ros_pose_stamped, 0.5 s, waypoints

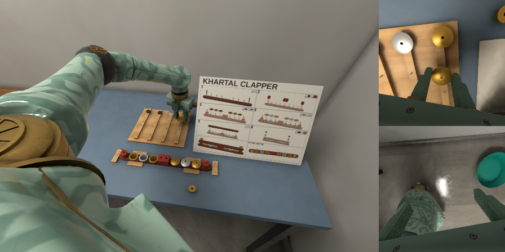R 48 -493 764, -1 0 -100, -72 -69 1, 110. L 508 473 869, 1 1 -100, 26 -97 -1, 35. Base. Head 43 46. Camera 117 55 1401, 51 48 -72, 68 -73 0
right_pose: {position: {x: 0.0477, y: -0.4927, z: 0.7644}, orientation: {x: 0.920, y: -0.392, z: -0.005, w: 0.001}}
right_gripper: {position: 0.1100}
left_pose: {position: {x: 0.5077, y: 0.4729, z: 0.8692}, orientation: {x: -0.991, y: -0.130, z: -0.007, w: 0.005}}
left_gripper: {position: 0.0349}
base: {forward: 0.0000, left: 0.0000, turn_left: 0.000}
head: {pan: 0.752, tilt: 0.798}

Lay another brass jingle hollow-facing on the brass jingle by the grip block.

right_pose: {position: {x: 0.0471, y: -0.4926, z: 0.7643}, orientation: {x: 0.920, y: -0.392, z: -0.005, w: 0.001}}
left_pose: {position: {x: 0.4045, y: 0.4496, z: 0.9012}, orientation: {x: -0.987, y: 0.160, z: -0.001, w: 0.006}}
left_gripper: {position: 0.0003}
base: {forward: -0.0001, left: 0.0000, turn_left: 0.000}
head: {pan: 0.750, tilt: 0.798}
